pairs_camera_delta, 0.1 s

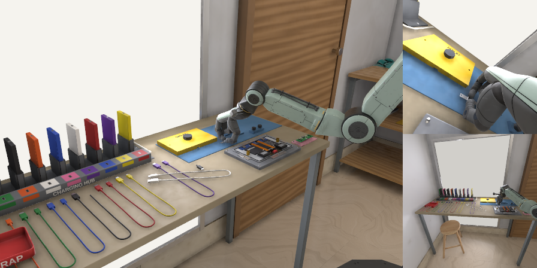R 98 32 1413, -3 92 40, -61 -34 72, 0, tips 22 44 128, 25 67 131, 8 54 76, -13 52 67. Base. Camera 1388, 1 -92 -39

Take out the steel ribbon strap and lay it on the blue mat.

position x=+0 y=+1 z=+0 rotation rx=-0.1 ry=+0.0 rz=+0.0 thumb thumb_x=+0 thumb_y=-1 thumb_z=+0 index index_x=+0 index_y=+1 index_z=+0 middle middle_x=+0 middle_y=+0 middle_z=+0 ring ring_x=+0 ring_y=+0 ring_z=+0 | base forward=+0 left=+0 turn_left=+0.0
